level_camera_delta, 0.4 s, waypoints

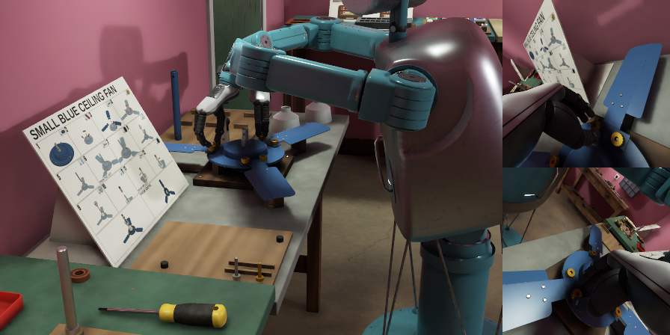R 18 523 1638, 0 100 0, -4 0 -100, 23, tips 15 28 124, 24 66 125, 6 66 125. L -108 524 1564, 0 100 0, 70 0 72, 22, tips 15 -28 124, 24 -65 126, 6 -66 125. Base. Camera 616, -1 36 93, 100 2 0

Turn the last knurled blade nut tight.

R500513500500500500498t500500501i500497500m500499501 L500513500500500500499t500499500i500500500m500501500 B500500500
